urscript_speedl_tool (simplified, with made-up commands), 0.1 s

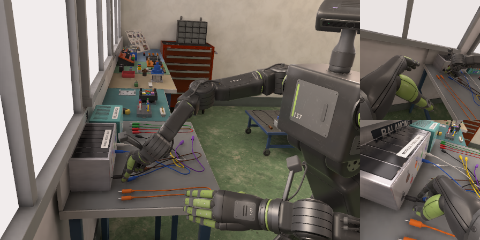R -160 563 887, -45 89 -6, -13 0 99, 10, tips 15 29 124, 15 66 125, 7 43 71, -10 40 65, -22 40 58. L 99 411 569, -31 53 79, 95 24 21, 96, tips 15 12 123, 21 -106 124, 4 -106 125, -13 -107 122, -28 -104 102. Base. Camera 602, 2 36 93, 100 -6 0

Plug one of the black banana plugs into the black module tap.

right: speedl(in_tool([0.000, 0.000, 0.000, 0.00, 0.00, 0.00]), a=5)
right: rq_move(232)
right: set_thumb([0.000, 0.000, 0.000])
right: set_index([0.000, 0.000, 0.000])
right: set_middle([-0.010, 0.002, 0.011])
right: set_ring([0.000, 0.000, 0.000])
right: set_little([0.000, 0.000, 0.000])
left: speedl(in_tool([0.000, 0.000, 0.000, 0.00, 0.00, 0.00]), a=5)
left: rq_move(0)
left: set_thumb([0.000, 0.000, 0.000])
left: set_index([0.000, 0.000, 0.000])
left: set_middle([0.000, 0.000, 0.000])
left: set_ring([0.000, 0.000, 0.000])
left: set_little([0.000, 0.000, 0.000])
set_base([-0.004, 0.002, -0.01])
